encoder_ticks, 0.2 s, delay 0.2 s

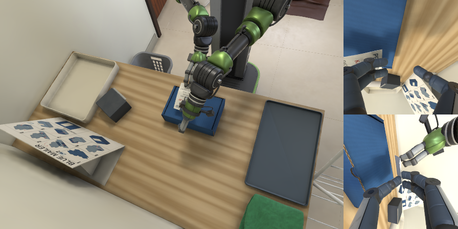R joints -47 -16 103 -29 -63 56, 466 -30 150, 97 -2 -24, 24 0 97, 0, tips 0 -5 143, 12 8 143, -12 8 143. L joints -20 11 83 -4 -43 -142, 608 -12 129, 14 -41 -90, 98 15 9, 48, tips 0 33 130, 12 -32 130, -12 -32 131. Torso joints 761. Base. Camera 850 205 884, -30 -31 -90, -38 90 -19
1519,1861,3217,1716,1326,2681,0,0,-5,143,12,8,143,-12,8,143,1826,2170,2988,2008,1563,434,48,0,33,130,12,-32,130,-12,-32,131,761,0,0,2048

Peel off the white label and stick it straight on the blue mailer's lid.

1529,1916,3159,1746,1331,2642,0,0,5,137,12,3,140,-12,2,140,1826,2169,2990,2008,1563,434,49,0,33,130,12,-32,131,-12,-33,130,761,0,0,2048
